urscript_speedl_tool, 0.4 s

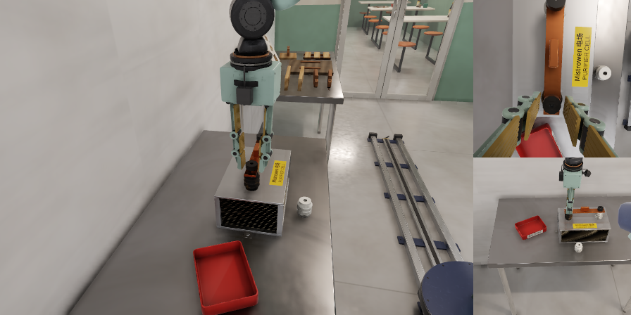R 27 401 671, 0 100 0, 95 0 -32, 43. Camera 599, -2 51 86, 100 3 0

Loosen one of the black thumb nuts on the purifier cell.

speedl(in_tool([0.000, 0.000, 0.000, 0.00, 0.00, 0.88]), a=5)
rq_move(228)
